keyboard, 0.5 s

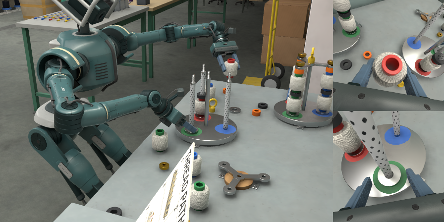R 81 639 1277, 65 67 36, 48 0 -88, 72. L 281 504 1564, 26 67 -69, -94 0 -35, 57. Base. Camera 698, 0 41 91, 100 0 0

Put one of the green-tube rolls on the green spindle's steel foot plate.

R> a75 r41 s62 q4 z4 L> a58 r75 s67 e1 x10
